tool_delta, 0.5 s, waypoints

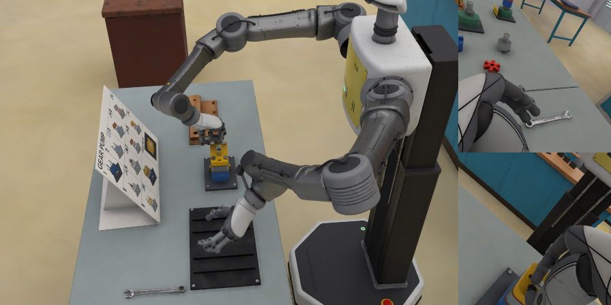R -95 1163 1364, 1 100 4, 97 -2 24, 2, tips 18 38 122, 19 64 124, 7 47 73, -11 44 65. L -98 1122 948, -78 59 23, 13 -21 97, 68, tips 12 -9 134, 26 -93 135, 7 -93 135, -11 -44 71. Base. Camera 1279, -2 66 75, 100 3 0

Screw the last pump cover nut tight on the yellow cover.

R500501501507503362501t500501500i499499500m500500507r500500507 L500501500500500500501t500500500i500500500m500499500r500500499 B500500500
